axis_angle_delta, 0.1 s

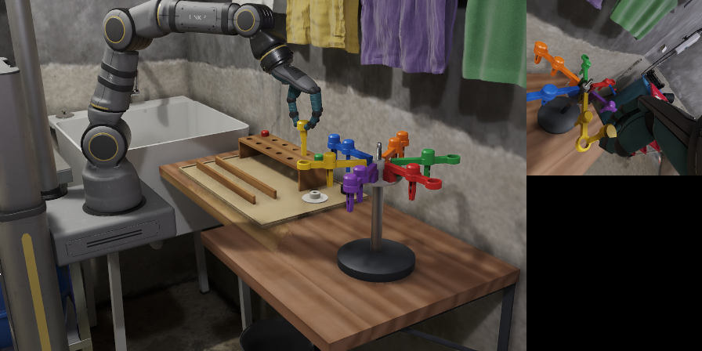R 337 -411 310, 0 0 -100, 35 -94 0, 18, tips 12 22 104, 18 52 105, 3 51 105. Base. Camera -299 -1392 632, 45 82 -34, 87 -49 -3

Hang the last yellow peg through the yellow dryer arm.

position: -0.1 0.2 -2.2; rotation: 0.38 -0.93 0.00 0.7; gripper: 0.3; thumb: 0.1 1.4 -0.4; index: -0.1 -0.9 -0.3; middle: 0.1 -0.5 -0.2
base: 0.0 0.0 0.0
